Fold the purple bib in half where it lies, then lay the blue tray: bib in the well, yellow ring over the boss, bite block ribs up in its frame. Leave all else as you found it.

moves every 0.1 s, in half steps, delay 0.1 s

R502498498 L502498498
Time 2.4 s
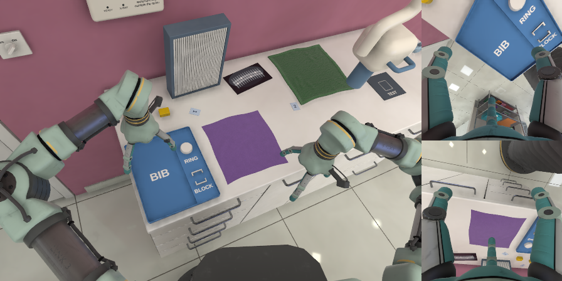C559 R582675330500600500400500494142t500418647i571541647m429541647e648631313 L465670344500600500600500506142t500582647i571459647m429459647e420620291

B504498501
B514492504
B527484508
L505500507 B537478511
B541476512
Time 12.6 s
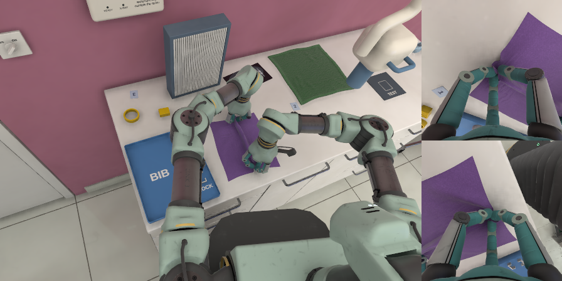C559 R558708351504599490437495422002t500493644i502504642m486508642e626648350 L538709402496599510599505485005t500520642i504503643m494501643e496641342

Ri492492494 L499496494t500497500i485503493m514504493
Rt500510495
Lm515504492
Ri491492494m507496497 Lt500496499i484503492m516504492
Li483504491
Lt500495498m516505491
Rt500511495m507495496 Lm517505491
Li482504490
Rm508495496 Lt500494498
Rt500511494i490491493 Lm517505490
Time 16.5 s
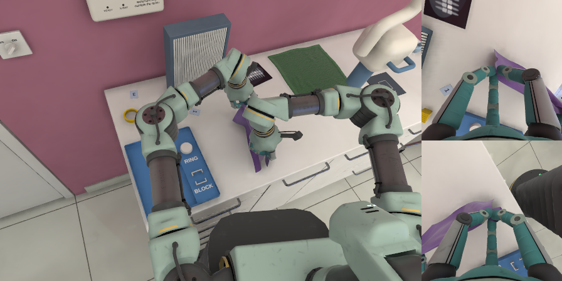C559 R560685352536593502440525424001t500494646i501504644m486508644e610620352 L541686403528594522596475484004t500519644i505504646m495502646e477635340

R431554471499500504500 L431552469498500502500e438542476
R431552471 L431552469499500504500e442544474
R433552469499500504500 L431552469499500504500e448536477
R433550471499500504500 L433552471499500504500e450532475
R440548472499500506500 L438548472499500504500e456530476
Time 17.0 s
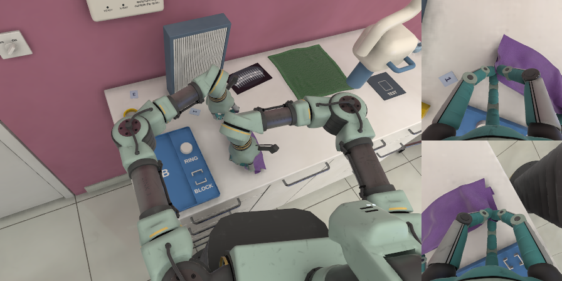C559 R546697347534594501440523424001t500494646i501504644m486508644e596630352 L526697398526594521596477484004t500519644i505504646m495502646e463643335

R446542477 L448542477499500504500e465524479
R459532481 L461530481499500504500e476516485
R472522486 L474522485e484512490
R487512492501500504500 L484510490498500502500
R495504495
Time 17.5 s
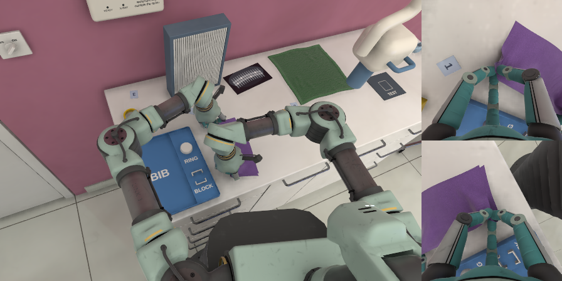C559 R536705343532595501439521423001t500494646i501504644m486508644e587638351 L517705394524595520597479484004t500519644i505504646m495502646e455647330

hold
hold
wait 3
R504496497 L506496499
R506496497
hold
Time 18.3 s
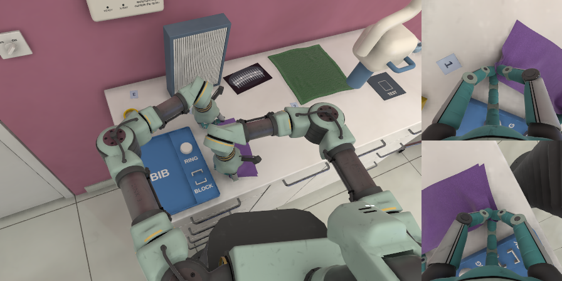C559 R536705343531595501439520423001t500494646i501504644m486508644e587639351 L516705394523595520597480484004t500519644i505504646m495502646e455648330

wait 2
L502498498
hold
Rt500509494i492492494m508495496 Lt500494497i484505490m515505490
Rt500497498i504499499m501499499 Lt500500499i499497497m502497497
Rt500483500i518507502m493504502 Lt500507501i515488500m486488500
Rt500481501i522510503m489506503 Lt500509503i520484501m481485501
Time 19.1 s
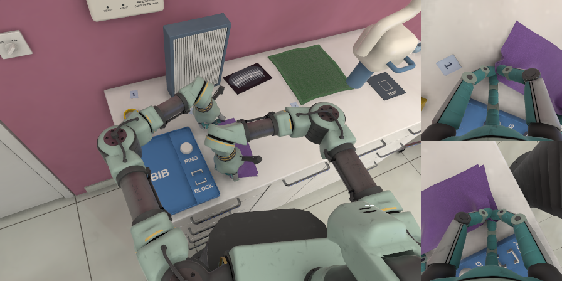C559 R536705343531595501439520423003t500491645i503504643m487508644e587639351 L516705394523595520597480484005t500519644i506503645m494500646e455648330

Rt500483501i520510503 Li519485502m483488502
Rt500491501 Lt500504501i511490501m490493501
Ri504502500
Li501498500
hold
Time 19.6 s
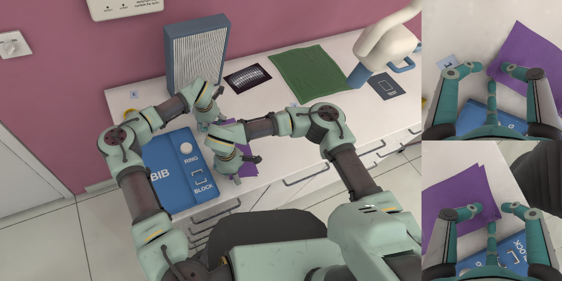C559 R536705343531595501439520423040t500472647i524514646m476514647e587639351 L516705394523595520597480484040t500528646i525486647m476486647e455648330

hold
R502494498501498504500 L502494498496500503500
R504490497504498512500 L504488499491502505500
R506482499505496522500 L506480501481504511500
R510474499506496529500 L508472503476504517500
R512466502505496534500 L512466502475504524500
R519462503499498535500 L517460504480502527500
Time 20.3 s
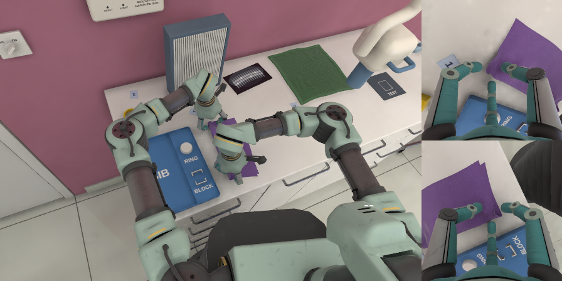C559 R536702343519598504439515423040t500472647i524514646m476514647e592639352 L517703394518598510597484484040t500528646i525486647m476486647e460643333

R519464505494500531500 L519462503484500528500
R519470503491500525500 L517466504489500524500
R512478502492500517500 L512476502495500519500
R508486501 L508484501497500510500
hold
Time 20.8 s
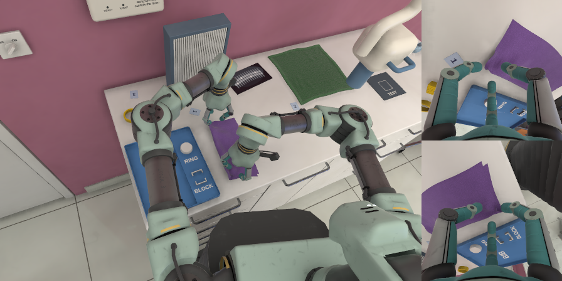C559 R539696344500600501437501422040t500472647i524514646m476514647e607642353 L519697395501600500599499485040t500528646i525486647m476486647e474633339

hold
L497498496
hold
hold
hold
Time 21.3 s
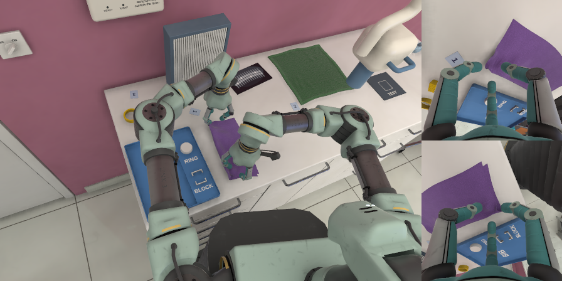C559 R539696344500600500437500422040t500472647i524514646m476514647e608642353 L519697395500600500599500485040t500528646i525486647m476486647e476632339

hold
hold
R497498496
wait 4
R493506495 L497504492
R487514492 L494512489
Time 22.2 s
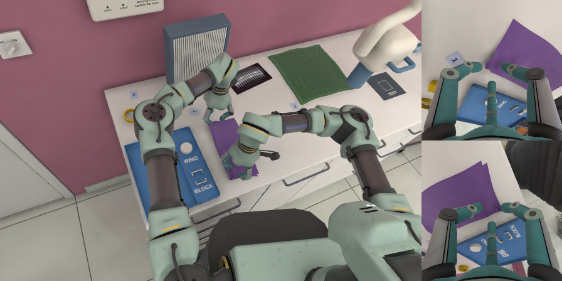C559 R539696344500600500437500422040t500472647i524514646m476514647e608642353 L519697395500600500599500485040t500528646i525486647m476486647e476632339

R478524489 L490522485
R474530489 L488530484
R479538491 L488538487
R485542494 L492542489
R493540495 L497538494
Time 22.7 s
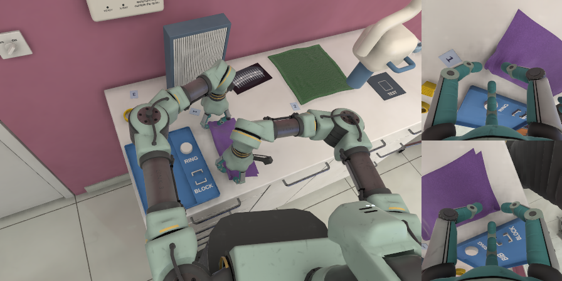C559 R534702343500600500437500422040t500472647i524514646m476514647e604645352 L517702393500600500599500485040t500528646i525486647m476486647e473635338

R499530496 L501530496
R502518498 L501518496
hold
hold
R502498498 L500498498
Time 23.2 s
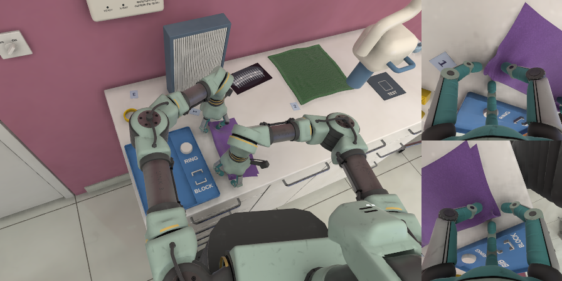C559 R534708342500600500437500422040t500472647i524514646m476514647e603650352 L517708392500600500599500485040t500528646i525486647m476486647e472639338

hold
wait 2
Rt500505500i497498500m504498500 Lt500496500i497502500m504502500
Rt500506500m504497500 L501498496i496502500m505503500
R500498500t500506500i496498501m504497500 Lt500496500i496502500
Rt500506500i496498501m504497500 Lt500496500i496502500m505503500
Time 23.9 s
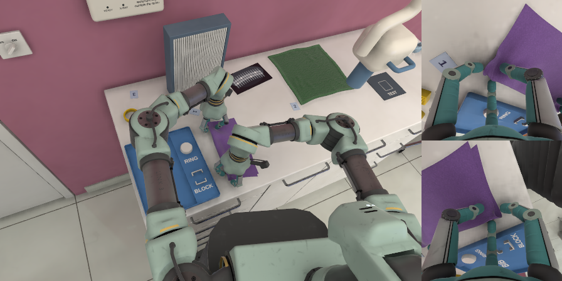C559 R534708342500600500437500422033t500477647i522513646m479512647e603650352 L517708392500600500599500485033t500525646i522487647m479488647e472639338

Rt500506500i496498500m505498500 Lt500496500i496503500m505503500
Rt500506500i495497500m505498500 Lt500496500i496503500m505503500
Rt500506500i495497500m505497500 Lt500496500i496503500m505503500
Rt500506500i495497500m505497500 Lt500496500i495502500m505503500
Rt500506500i495497500m505497500 Lt500496500i495502500m505503500
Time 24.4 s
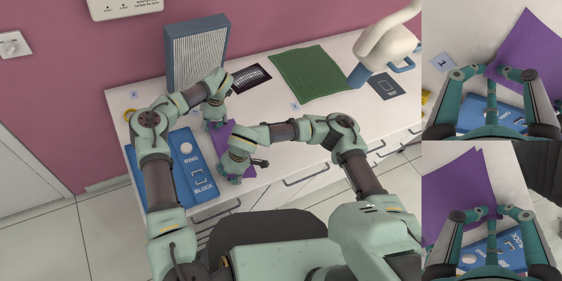C559 R534708343500600500437500422018t500485647i516509647m485509647e603650352 L517708392500600500599500485020t500519646i517491647m486492647e472639338

Rt500506500i495497500m505497500 Lt500496500i495502500m505503500
Rt500506499i495497499m505497499 Lt500496501i495503500m505503500
Rt500506499i494496499m505497499 Lt500496500i495503500m505503499
Rt500507499i494496499m505497499 Lt500495500i495503500m506503500
Rm505497500 Lt500494500i495503500m505503500
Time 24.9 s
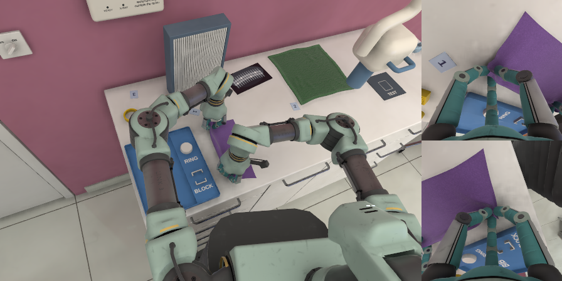C559 R534708343500600500437500422004t500492647i510506647m490506647e603650352 L517708392500600500599500485006t500513647i510494647m492496647e472639338

Rt500501499m505496499 Lt500495500i494503499m506503499
Ri498498499m507495499 Lt500494499i493504498
Rt500504498i496497498m504497498 Lt500498499i492505498m503502498
Rt500510496i490494495m510494494 Lt500494497i493504496m507504496
Rt500515493i484491490m515491489 Lt500489495i487508492m514508492
Rt500517491i481489487m520488486 Lt500484492i482510487m521511487
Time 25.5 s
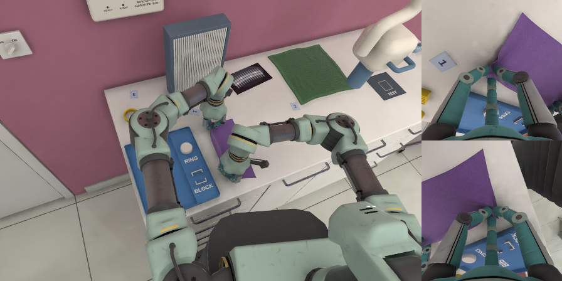C559 R534707343500600500437500422002t500492648i509506648m492505649e603650352 L517708392500600500599500485003t500511648i508495649m493496649e472639338

Ri481488487 Lt500483491i480512486m522513485
L501498496
hold
L501498496
R500498500
L501498496
hold
R500500500 L503498495
L503498495
R500500500
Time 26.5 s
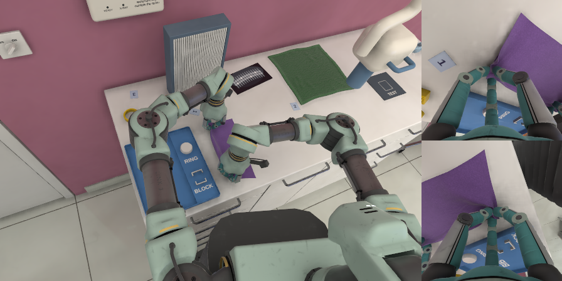C559 R534707343500600500437500422002t500493648i508506648m492506648e603649352 L517708392500600500599500485002t500510648i508495648m493496648e472639338

L501498496
hold
hold
R502488498 L500488500
R503476495 L500476502
R503460495500500502500 L501460504
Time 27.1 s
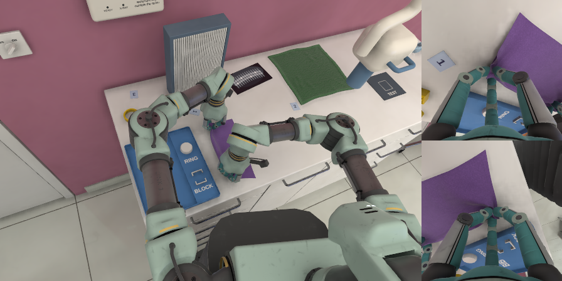C559 R534707343500600500437500422002t500493647i508506648m492506648e603649352 L517707392500600500599500485001t500510648i507495648m493496648e472639338

R505448495499500504500 L502448502498500502500
R507442495 L504440501499500506500
R508440497497500506500e514482502 L506440499497500508500
R506448499497500506500e516486502 L506446499
R506460499 L506458499497500505500
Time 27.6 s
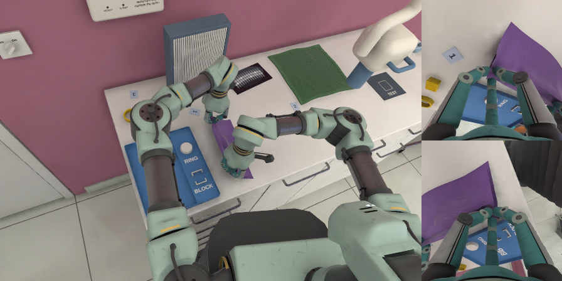C559 R534697343497600499437498422002t500493647i508506648m492506648e605644352 L517697393497600499599503485001t500510648i507495648m493496648e474632339

R504476499 L504474497
L502486498498500502500
hold
hold
hold
R497478496499500504500 L497478496501500504500
